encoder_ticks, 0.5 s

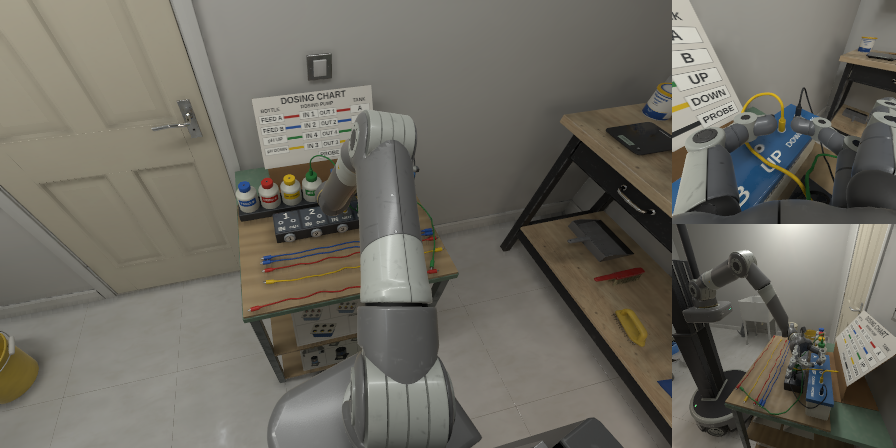R joints 28 64 13 91 72 -86 88, 711 -426 943, 40 -90 -15, -91 -41 0, 16, tips 0 -21 158, 30 119 162, 0 19 160, -30 124 157. Torso joints 800. Base. Head -28 50. Camera 9 122 1664, 57 -30 -77, -46 -89 0
2369,2782,2200,3086,2868,1073,3054,16,0,-21,158,30,119,162,0,19,160,-30,124,157,800,0,0,2048,1735,2620

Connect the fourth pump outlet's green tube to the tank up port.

2515,2545,2322,3215,3059,1437,2628,15,0,-20,158,30,125,156,0,18,160,-30,125,157,800,0,0,2048,1735,2620
